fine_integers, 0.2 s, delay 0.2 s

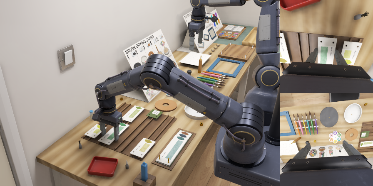R 441 -335 270, 0 0 -100, 0 100 0, 110. L 591 248 19, 0 0 -100, 100 0 0, 57. Camera -48 1055 790, 45 -75 -48, -86 -51 -2
44066,-33472,27045,0,-31396,5,11000,59076,24845,1916,-22175,-22238,44,5697

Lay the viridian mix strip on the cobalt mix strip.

44087,-33471,27035,-1,-31380,16,11000,57701,24815,4154,-22172,-22236,26,4723
